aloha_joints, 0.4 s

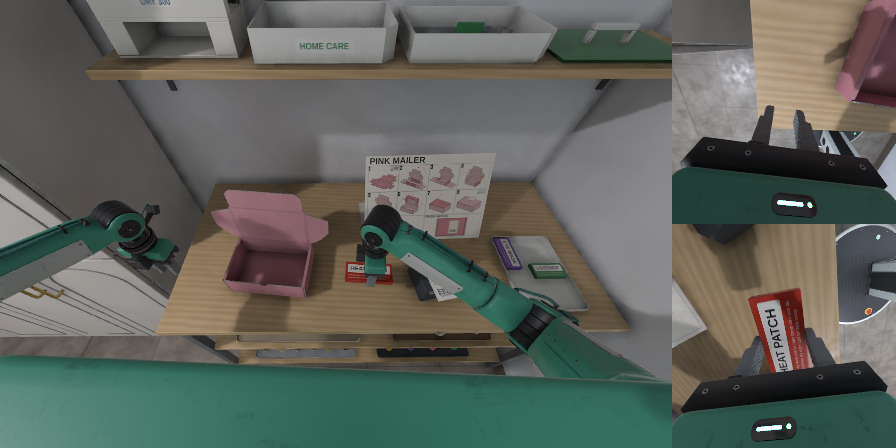R joints 34 23 -56 109 43 -106 154, 465 -78 132, -1 0 -100, -100 3 1, 57. L joints 20 75 -41 110 70 -77 25, 446 471 147, -1 0 -100, -9 -100 0, 28. Torso joints 815. Base. Head 2 52. Camera 130 5 778, 61 2 -79, 4 -100 0
[0.345, 1.307, -0.708, 1.914, 1.214, -1.341, 0.434, 0.26, 0.588, 0.408, -0.981, 1.908, 0.746, -1.858, 2.696, 0.52, 0.815, 0.000, 0.000, 0.000, 0.038, 0.909]

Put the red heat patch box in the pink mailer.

[0.346, 1.307, -0.708, 1.916, 1.214, -1.342, 0.436, 0.26, 0.643, 0.158, -1.066, 1.734, 0.665, -1.875, 2.792, 0.50, 0.815, 0.000, 0.000, 0.000, 0.039, 0.908]
